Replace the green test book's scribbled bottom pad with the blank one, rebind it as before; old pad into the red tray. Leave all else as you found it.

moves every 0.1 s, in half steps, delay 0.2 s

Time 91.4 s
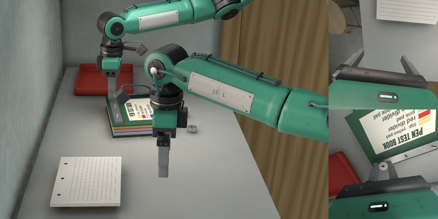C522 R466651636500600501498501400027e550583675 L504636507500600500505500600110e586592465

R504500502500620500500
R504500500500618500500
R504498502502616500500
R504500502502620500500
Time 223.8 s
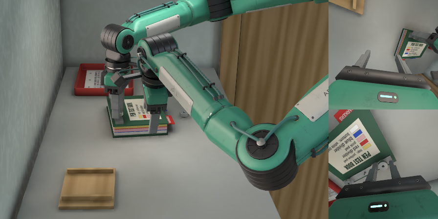C522 R473652602499600500493500400035e543582663 L495636562493592537483462591075e551611469

hold
hold
R502496500500550500489
R502498500500600500500e500508494
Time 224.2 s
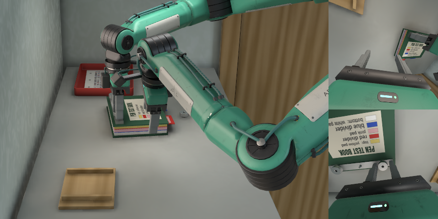C522 R473652602500600500523500403035e543582663 L495636562493592537483462591075e551611469

R502498500500618500500
R502498500500620500500
R502498500500618500496
R502498500500618500500e500510492
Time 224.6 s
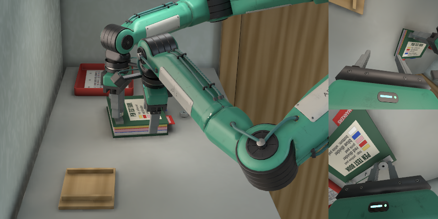C522 R473652602500600500476500403027e543583662 L495636562493592537483462591075e551612469

R502498500500620500500
R502498498500620500500
R502498498500618500500
R502498498500618500500e502512490
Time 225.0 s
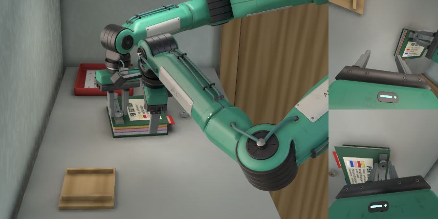C522 R473652602500600500405500469027e544586662 L495636562493592537483462591075e551612469

R502500498500620500500
R502500500500620500500
R502500500500620500500
R500500500500618502500e502516490
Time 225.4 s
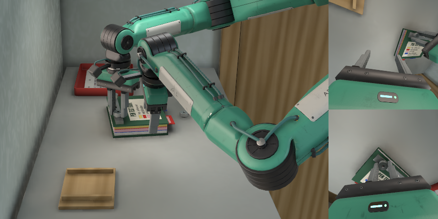C522 R473652602500600501416500555027e545589661 L495636562493592537483462591075e551611470

R500500500500620502500
R502500500498618500500
R502500500498620500500e504518490
R502500500500618500500
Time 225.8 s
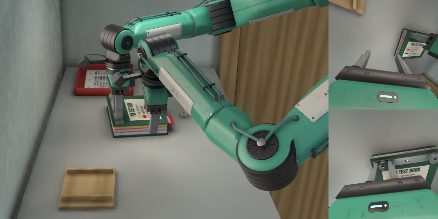C522 R473652602500600501480499598027e546593660 L495636562493592537483462591075e551612469

R502500500500618500500
R502500500500620500500
R502500500500618500500e506520486
R502500500500620500500
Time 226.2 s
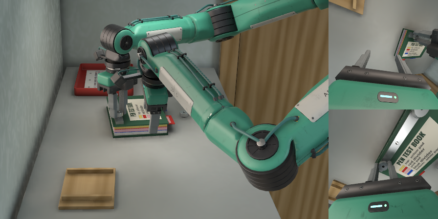C522 R473652602501600500573500569027e547598658 L495636562493592537483462591075e551612469

R502500500500618500500
R502500500500602500510e506516486
R502500500500520500508
R502500500500430502500
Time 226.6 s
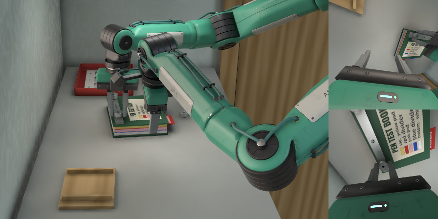C522 R473652602500600500599499486027e549603655 L495636562493592537483462591075e551612470

R502496500500388502500
R502496500500380500500
R504496500500382500500e488472508
R502498500500382500500
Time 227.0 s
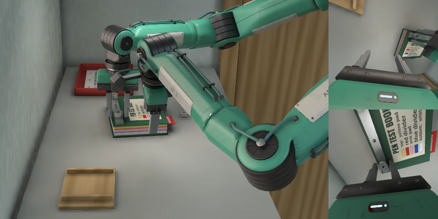C522 R473652602500600500599500514035e549601657 L495636562493592537483462591075e551612470

R502498500500382500500
R502498500500382500500
R502496500500382500500e490476504
R502498500500382500500
